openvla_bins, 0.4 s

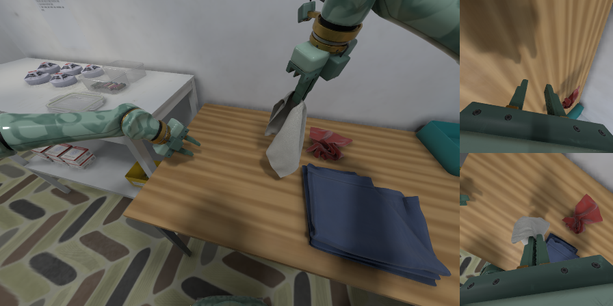R 169 -137 373, 0 46 89, 86 -45 23, 3. L -132 -18 552, 53 29 79, 60 -79 -11, 34. Base. Head 0 47. Camera 1252, 0 -68 -73

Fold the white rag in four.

161 121 128 134 156 178 0 128 128 128 128 128 128 79 128 128 128 128 128
